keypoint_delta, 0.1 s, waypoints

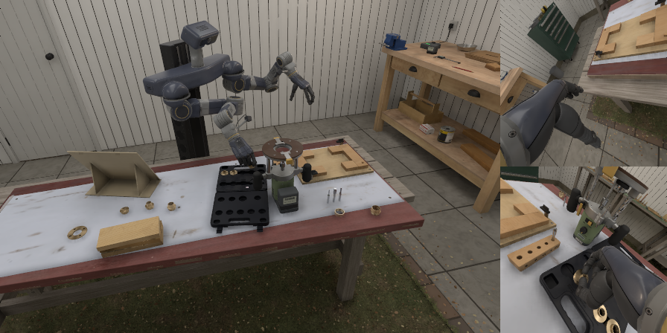R -37 717 1098, 21 98 4, 47 -7 -88, 0, tips 18 35 105, 19 56 107, 7 45 63, -10 43 56, -22 42 51. L 243 611 1566, 0 100 0, -81 0 58, 96, tips 15 12 123, 21 -106 124, 4 -106 125, -13 -107 122, -28 -104 102. Base. Camera 774, -3 55 84, 100 6 0

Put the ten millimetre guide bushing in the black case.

R500500500499500500499500500t501506498i501491495m500500500r500499500l500500500 L500500500500500500500500500 B500500500
